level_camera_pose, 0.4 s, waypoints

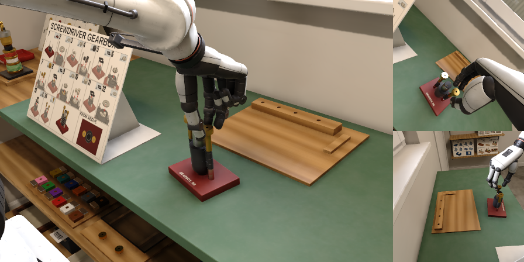R -15 413 766, -1 100 1, 51 0 86, 33, tips 21 40 176, 34 94 178, 9 94 178, -14 57 94, -31 55 84. Base. Camera 566, -4 49 87, 100 8 0
R496603441499600501551500586033t500500500i500500500m500500500r500500500l500500500 B500500500

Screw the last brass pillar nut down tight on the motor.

R496604441499600501552500585021t500506500i500492500m500492500 B501500500
